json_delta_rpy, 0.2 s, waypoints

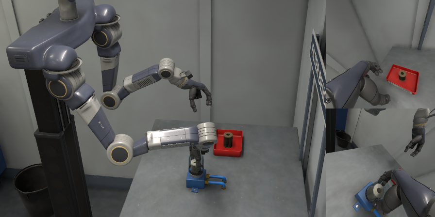R 490 -62 956, 0 0 -100, -35 94 0, 50, tips 15 14 124, 24 79 125, 6 79 125, -10 43 56, -22 42 51. L 471 230 1036, 28 -23 -93, -63 -78 0, 65, tips 15 -7 125, 24 -86 126, 6 -87 126, -10 -41 65, -22 -39 60. Base. Camera 700 -1375 2014, -21 83 -52, 98 21 -5

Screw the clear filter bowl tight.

{"right": {"position": {"x": 0.4, "y": 0.8, "z": -14.3}, "rotation": {"roll": 0.0, "pitch": 0.1, "yaw": 8.5}, "grip": 0.36, "thumb": {"thumb_x": 1.7, "thumb_y": 28.0, "thumb_z": -6.0}, "index": {"index_x": -1.3, "index_y": -14.0, "index_z": -1.8}, "middle": {"middle_x": -0.6, "middle_y": -13.2, "middle_z": -2.9}, "ring": {"ring_x": -0.2, "ring_y": 0.3, "ring_z": -0.2}, "little": {"little_x": 0.4, "little_y": 0.0, "little_z": -0.1}}, "left": {"position": {"x": 0.2, "y": 0.6, "z": -0.2}, "thumb": {"thumb_x": 0.1, "thumb_y": 0.5, "thumb_z": 0.0}, "index": {"index_x": 0.0, "index_y": -0.2, "index_z": 0.0}, "middle": {"middle_x": 0.0, "middle_y": -0.3, "middle_z": 0.0}, "ring": {"ring_x": 0.0, "ring_y": -0.1, "ring_z": 0.1}, "little": {"little_x": 0.2, "little_y": 0.0, "little_z": 0.0}}, "base": {"forward": 0.1, "left": 0.1, "turn_left": 0.0}}
